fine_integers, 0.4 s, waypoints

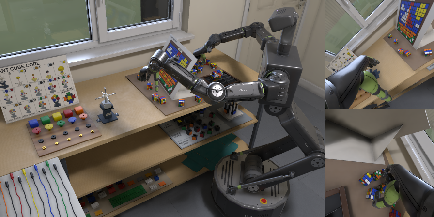R 494 -414 86, -2 -10 -100, 100 -6 -2, 29, tips 16 17 107, 16 78 107, 6 43 74, -10 40 66, -21 39 60. L 651 253 271, 0 -1 -100, -67 74 -1, 96, tips 15 12 123, 21 -106 124, 4 -106 125, -13 -107 122, -28 -104 102. Base. Camera 290 1567 1086, 18 -80 -58, -97 -24 3
49400,-41354,8554,22489,21131,-1287,2893,1580,1662,10664,1626,7784,10732,642,4326,7437,-983,4026,6580,-2113,3929,5972,65131,25318,27141,-11368,29279,-132,9600,1510,1198,12309,2108,-10565,12424,401,-10619,12530,-1251,-10689,12155,-2812,-10438,10221,0,0,0

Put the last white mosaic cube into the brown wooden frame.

58957,-46531,6946,17098,26331,43,2884,1591,1666,10670,1635,7817,10735,644,4332,7368,-989,4071,6530,-2085,3933,5976,65177,25319,27139,-11363,29286,-145,9600,1510,1197,12310,2108,-10565,12424,401,-10619,12530,-1251,-10689,12154,-2812,-10438,10221,9,11,0
